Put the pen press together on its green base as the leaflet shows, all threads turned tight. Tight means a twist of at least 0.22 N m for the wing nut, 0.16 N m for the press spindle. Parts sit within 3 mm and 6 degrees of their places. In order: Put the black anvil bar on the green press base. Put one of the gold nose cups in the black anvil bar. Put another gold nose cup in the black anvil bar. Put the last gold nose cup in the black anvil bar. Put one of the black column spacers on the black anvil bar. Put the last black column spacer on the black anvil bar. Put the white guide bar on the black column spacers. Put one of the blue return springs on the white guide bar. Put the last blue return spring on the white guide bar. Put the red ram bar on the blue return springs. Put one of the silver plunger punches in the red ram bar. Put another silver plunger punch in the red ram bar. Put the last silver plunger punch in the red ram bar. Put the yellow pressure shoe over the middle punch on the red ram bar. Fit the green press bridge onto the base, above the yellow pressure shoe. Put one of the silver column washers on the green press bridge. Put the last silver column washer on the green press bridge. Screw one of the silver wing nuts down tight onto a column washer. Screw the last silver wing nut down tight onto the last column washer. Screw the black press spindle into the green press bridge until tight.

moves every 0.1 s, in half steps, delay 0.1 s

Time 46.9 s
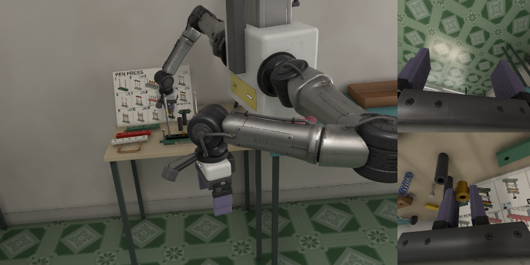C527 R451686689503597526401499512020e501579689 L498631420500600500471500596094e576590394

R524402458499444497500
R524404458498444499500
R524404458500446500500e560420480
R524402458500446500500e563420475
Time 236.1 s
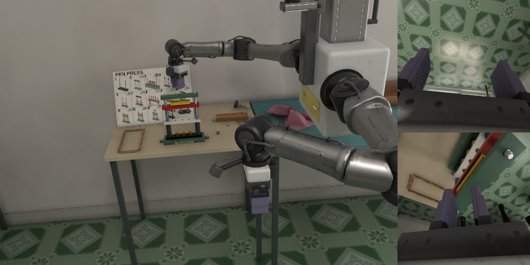C527 R471652668500600500575500434025e550617686 L524649440500600500498500600094e592607394

R604504533500456500500
R603514535500454500500
R598530533499452499500
R584554534500454497500
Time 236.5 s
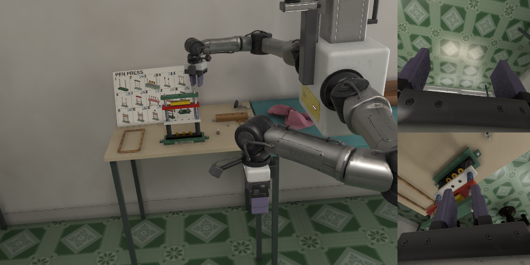C527 R492655675499600500593501463025e572613696 L524649440500600500498500600094e592607394

R566576531500454497500
R551590529498456499500
R546594530500456500500
R546594530500456500500
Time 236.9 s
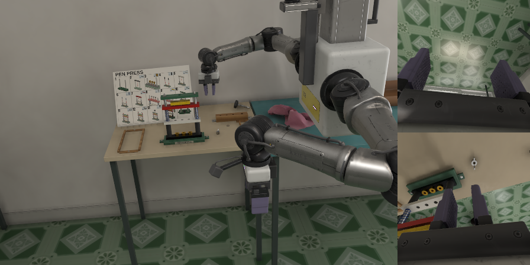C527 R503670680500600500600500490025e581612698 L524649440500600500498500600094e592607394

R546594530500456500500
R546594530500458500500
R544594528500458500500
R544592528500458500500
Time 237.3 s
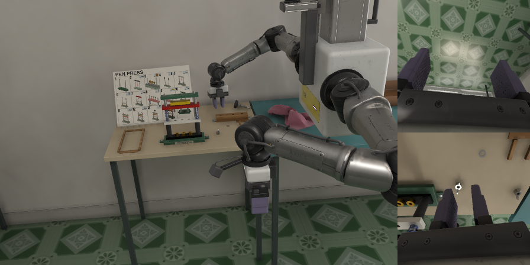C527 R514693687500600500596500526025e587612698 L524649440500600500498500600094e592607394

R541590529500460500500
R535576523500466500500
R527556518500474500500
R515532510500484500500
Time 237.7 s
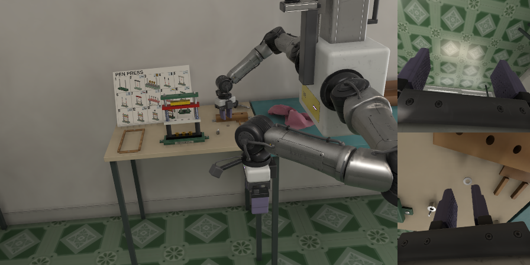C527 R521708692501600500588500548025e587614698 L524649440500600500498500600094e592607394

R506512502
hold
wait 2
R499502501
R497506500
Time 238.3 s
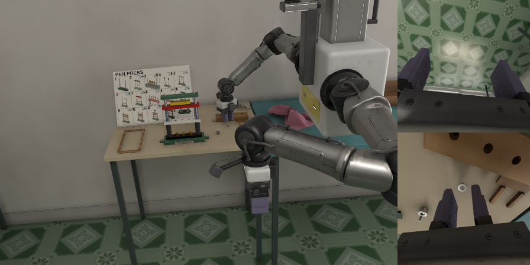C527 R523711693501600500585500552025e587615698 L524649440500600500498500600094e592607394

R498510499
R498512499
R500512500
R499510502
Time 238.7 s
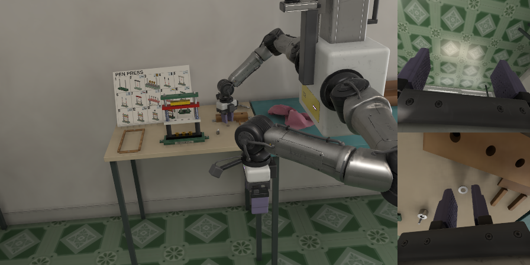C527 R522712693501600500585499552025e586616698 L524649440500600500498500600094e592607394

R499508501
R498510499
R499510499
R498510499
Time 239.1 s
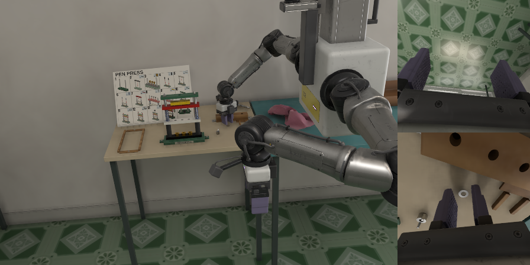C527 R522715693501600500585499552025e585617698 L524649440500600500498500600094e592607394

R499510501501500501500
R500510500
R500508500
R500508500
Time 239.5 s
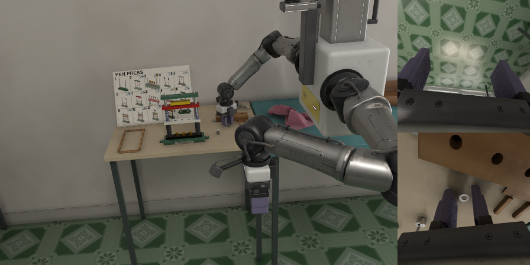C527 R522717693500600500585500552025e584618698 L524649440500600500498500600094e592607394

R500506500
R500506500
R500506500
R500500500
hold
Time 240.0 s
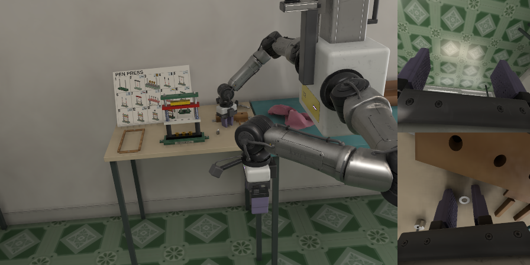C527 R522718693500600500585500552025e584619697 L524649440500600500498500600094e592607394

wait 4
R500500500500500500475
hold
hold
R501500501
hold
hold
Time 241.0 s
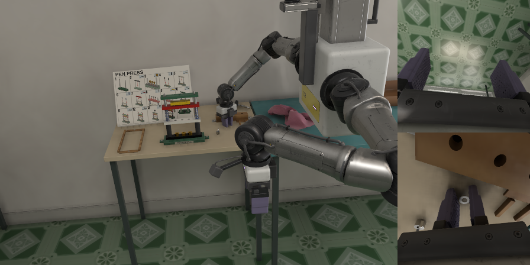C527 R522718693500600500585500552014e584619698 L524649440500600500498500600094e592607394

hold
hold
R497466497
R491430495
R479406487
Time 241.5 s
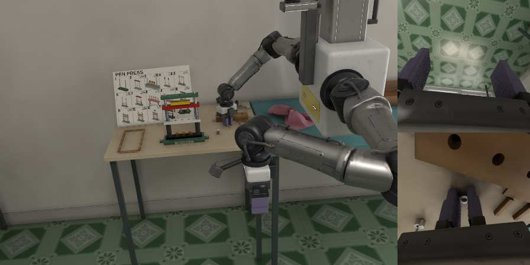C527 R521713692500600501585500552014e586615698 L524649440500600500498500600094e592607394

R467402477
R461400468
R461400468
R461398471
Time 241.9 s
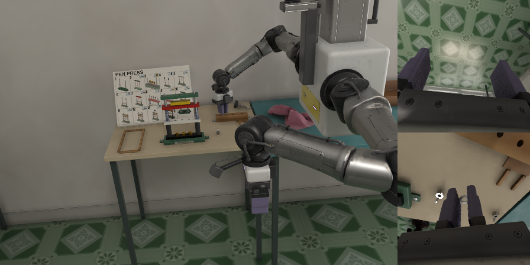C527 R516695688500600501585500552014e588611699 L524649440500600500498500600094e592607394

R461400471
R460400467
R457404464
R448412459
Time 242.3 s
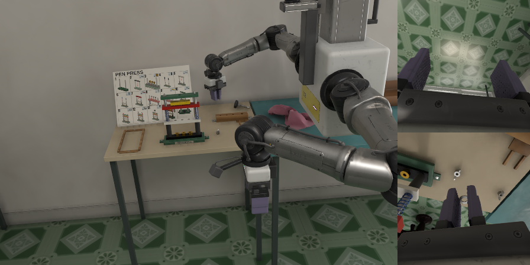C527 R507671681500600500585500552014e585611698 L524649440500600500498500600094e592607394

R438422453
R429432445
R424442441e411522474
R429456445e412516470
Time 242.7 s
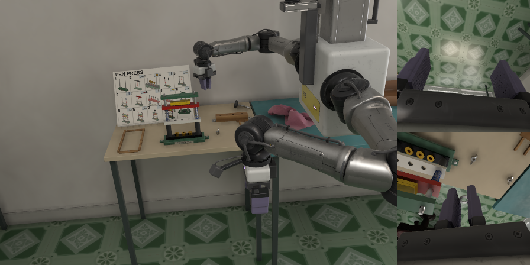C527 R496656673500600500585500552014e574615696 L524649440500600500498500600094e592607394

R439470454e430510473
R464496471
R487516488
R499518499
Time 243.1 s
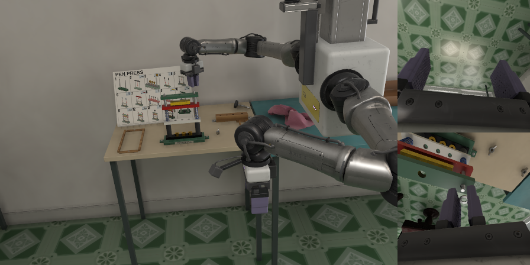C527 R483650663500600500585500552014e559618690 L524649440500600500498500600094e591607394

hold
R500502500
hold
hold
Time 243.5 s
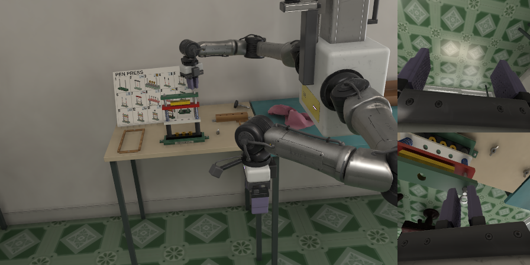C527 R483652663500600500585500552014e559618690 L524649440500600500498500600094e592607394

R501504499
R501508499
R501510499
R500510500
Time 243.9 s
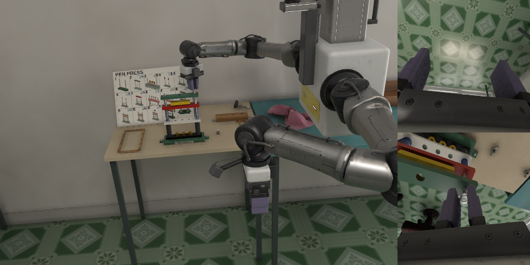C527 R483653662500600500585500552014e559618690 L524649440500600500498500600094e592607394

R500510500
R500510500
R500510500
R500510500
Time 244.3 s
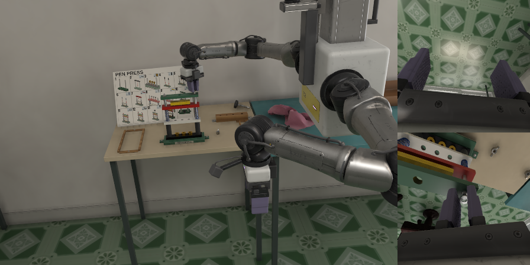C527 R483655662500600500585500552014e559619690 L524649440500600500498500600094e592607394

R500510500
R500510500
R501510501
R500510500
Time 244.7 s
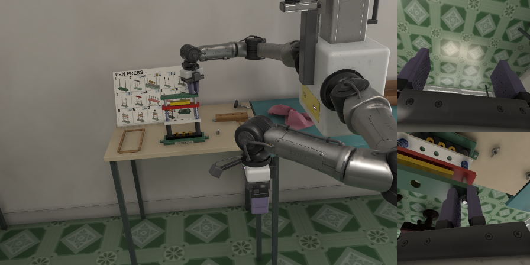C527 R483658663500600500585500552014e559619691 L524649440500600500498500600094e592607394

R500506500
hold
hold
R500502500500500500511
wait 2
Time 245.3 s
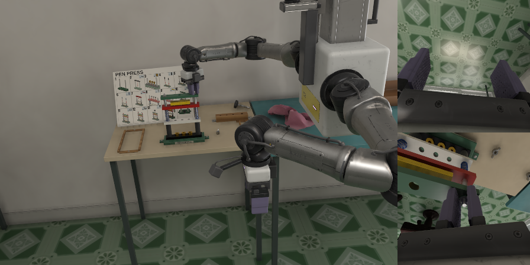C527 R483658663500600500585500552014e560620691 L524649440500600500498500600094e592607394

hold
hold
hold
R503486500
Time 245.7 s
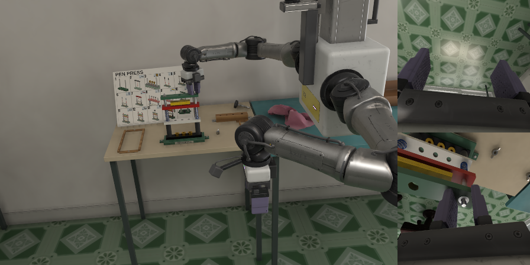C527 R483658663500600500585500552025e560620691 L524649440500600500498500600094e592607394

R510456501500498500500
R534444506500490500500
R570458514500478500500
R590490518499466499525
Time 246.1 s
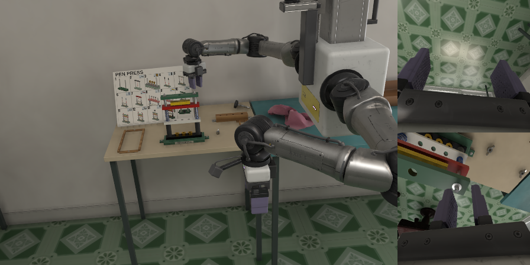C527 R491649664500600500581500559025e566616694 L524649440500600500498500600094e592607394

R590522518499460499500
R568556517498460499500
R538584512500462500500
R516602509500466500500
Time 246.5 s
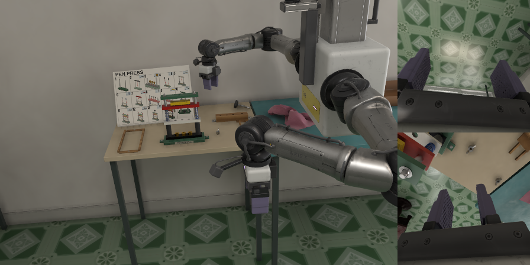C527 R505660667500600500561500579047e581612698 L524649440500600500498500600094e592607394

R509606508500468500500
R508606509500468500500
R509604508500466500500
R509602508500468500500
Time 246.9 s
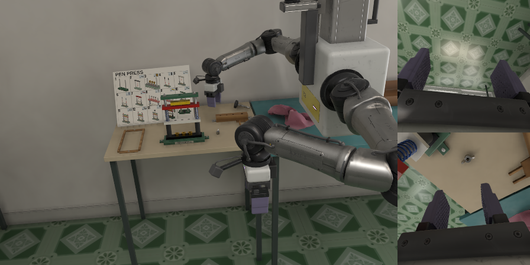C527 R507682669500600500540500592050e581615697 L524649440500600500498500600094e592607394

R507600507499470501500
R508588507499474502500
R506566505500480500500
R505540504500488500500
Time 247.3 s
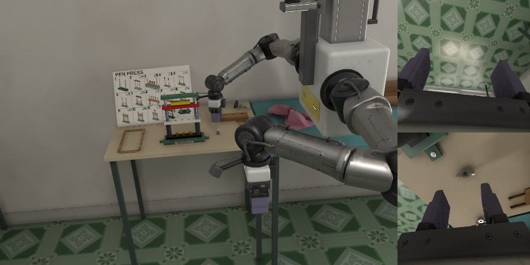C527 R508699670500600499523501597050e579620697 L524649440500600500498500600094e592607394

R502516501500494500500
hold
hold
hold
hold
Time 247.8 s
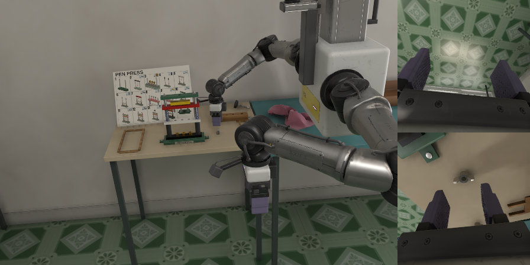C527 R509703671500600499519501598050e578622696 L524649440500600500498500600094e592607394

R497522500
R496546502501498501500
R498554499e483518493
R501544499
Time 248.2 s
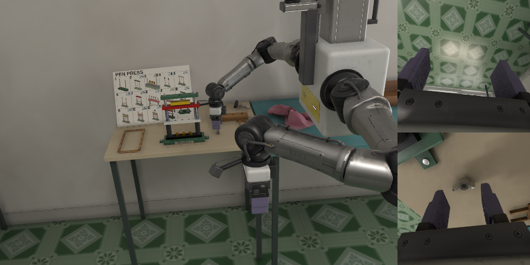C527 R508710671500600500518500598050e576625695 L524649440500600500498500600094e592607394

R499534502
R500528503
R500516500
hold
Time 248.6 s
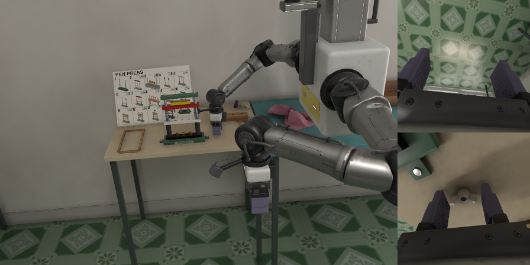C527 R508716671500600500518500598050e574627694 L524649440500600500498500600094e592607394

R500500500
R500498500500500500460
R500500500500500500460
R500500500500500500460
R500500500500500500460
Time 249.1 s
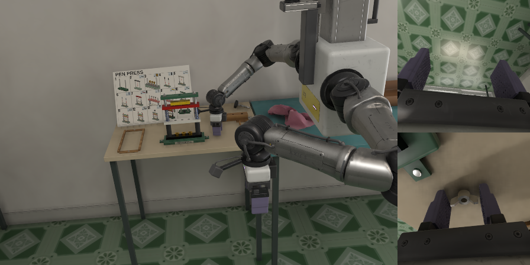C527 R508716671500600500518500598038e574627694 L524649440500600500498500600094e592607394

R500500500500500500462
hold
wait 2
R500466500
R500432500
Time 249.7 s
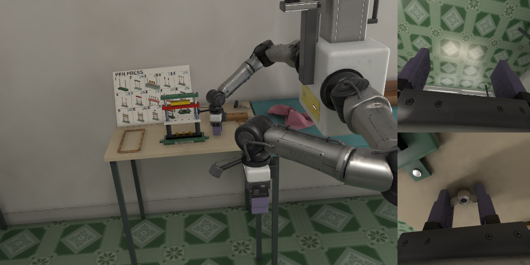C527 R508716671500600500518500598037e575626694 L524649440500600500498500600094e592607394

R499408501
R500400503
R500394500
R500394500
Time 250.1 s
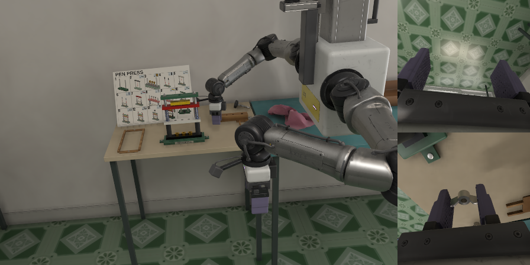C527 R508696671499600500518500598037e580617697 L524649440500600500498500600094e592607394

R498394499
R499394499
R493394499499502499500
R483398498
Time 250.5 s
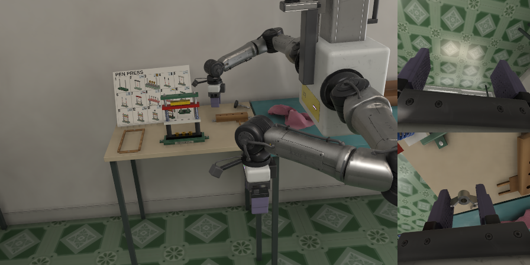C527 R508673671500600500518500598037e584611698 L524649440500600500498500600094e592607394

R464406495500506500500
R444416491500508500500
R424434486500512500500
R408454483501514498500e406526473
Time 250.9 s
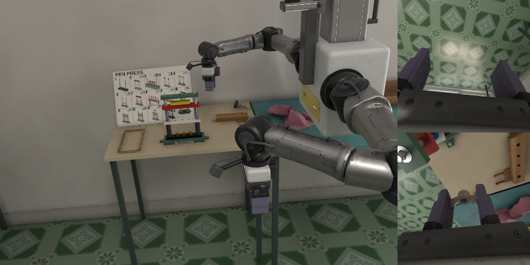C527 R501656670500600499522501598037e578612697 L524649440500600500498500600094e592607394

R398474482501516499500e396520464
R395484482502516501500
R395492482501516501500
R395494482502516501500
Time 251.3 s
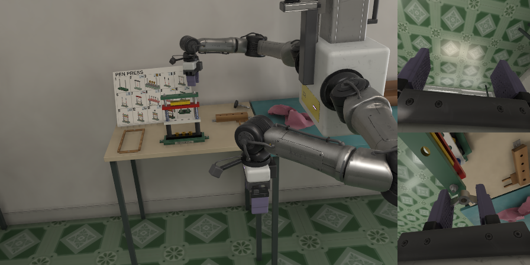C527 R478648666500600500534500594037e552618687 L524649440500600500498500600094e591607394

R393494483502516501500
R395494482502516501500
R408500486502514501500
R427508489501512501500
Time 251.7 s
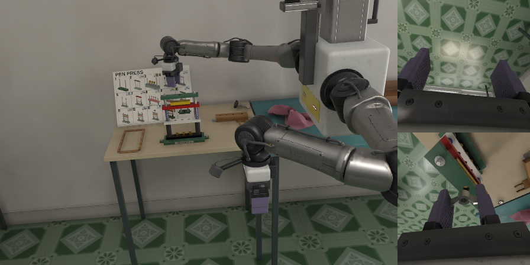C527 R456646662501600499545500589037e533617673 L524649440500600500498500600094e592607394

R457518494
R483524498
R499520501
hold
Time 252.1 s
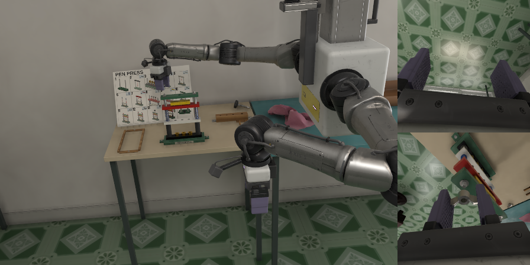C527 R448650661500600500548500588037e529618669 L524649440500600500498500600094e592607394

hold
R499500502
hold
R500504500
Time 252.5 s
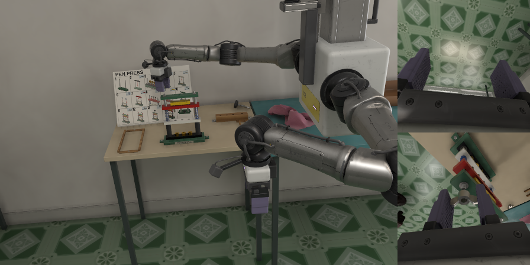C527 R449650661500600500548500588037e529618669 L524649440500600500498500600094e592607394

R500508500
R500510500
R500510500
R500510500
